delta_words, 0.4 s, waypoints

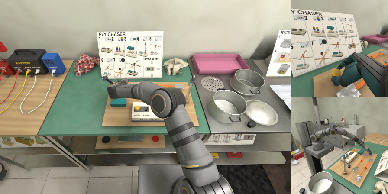R -158 623 624, -47 70 53, 75 0 66, 11, tips 13 22 104, 13 54 105, 6 37 56. Base. Head 1 50. Camera 697, 0 77 64, 100 0 0

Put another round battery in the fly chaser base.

R right 60 up 36 near 46 cw 3 close 11t501517495i503483494m500500497 E500500
